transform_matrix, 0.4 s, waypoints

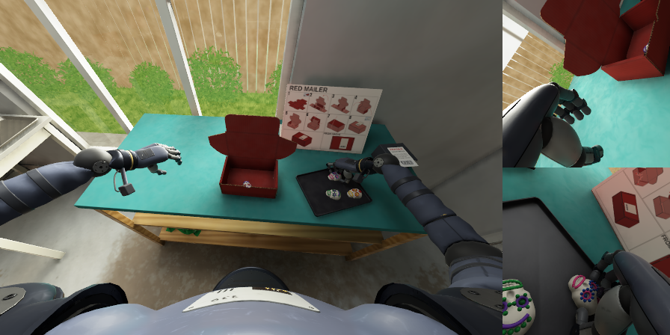R 556 -386 805, -1 0 -100, 83 56 -1, 25, tips 17 19 106, 16 75 107, 6 44 68, -10 40 61, -21 40 55. L 503 298 955, 31 -3 -95, -61 76 -22, 47, tips 15 -16 125, 21 -78 125, 4 -78 126, -13 -78 121, -27 -80 109. Base. Head 0 53. Camera 125 0 1448, 60 0 -80, 0 -100 0
right matrix: -0.555 0.832 -0.007 0.556 0.832 0.555 -0.002 -0.386 0.002 -0.007 -1.000 0.805; gripper: 0.025; thumb: 0.017 0.019 0.106; index: 0.016 0.075 0.107; middle: 0.006 0.044 0.068; ring: -0.010 0.040 0.061; little: -0.021 0.040 0.055
left matrix: -0.732 -0.608 0.309 0.503 -0.647 0.762 -0.033 0.298 -0.216 -0.224 -0.950 0.955; gripper: 0.047; thumb: 0.015 -0.016 0.125; index: 0.021 -0.078 0.125; middle: 0.004 -0.078 0.126; ring: -0.013 -0.078 0.121; little: -0.027 -0.080 0.109
base: 0.000 0.000 0.000
head: 0.000 0.921

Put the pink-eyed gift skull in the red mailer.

right matrix: -0.555 0.832 -0.005 0.556 0.832 0.555 -0.002 -0.386 0.001 -0.005 -1.000 0.829; gripper: 0.010; thumb: 0.017 0.022 0.105; index: 0.017 0.071 0.106; middle: 0.006 0.045 0.064; ring: -0.010 0.040 0.058; little: -0.021 0.040 0.053
left matrix: -0.731 -0.608 0.310 0.502 -0.647 0.762 -0.033 0.298 -0.216 -0.224 -0.950 0.955; thumb: 0.015 -0.015 0.125; ring: -0.013 -0.078 0.122
